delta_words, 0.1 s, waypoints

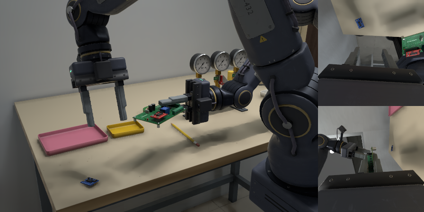R 11 261 727, -91 1 -42, 1 100 0, 11. L -112 240 602, 17 93 -31, 89 -1 46, 59. Camera 388, 0 34 94, 100 1 0

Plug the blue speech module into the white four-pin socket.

R up 1 away 1 tipaway 0 close 11 L left 37 down 95 near 25 tipnear 7 ccw 26 tipright 6 close 15
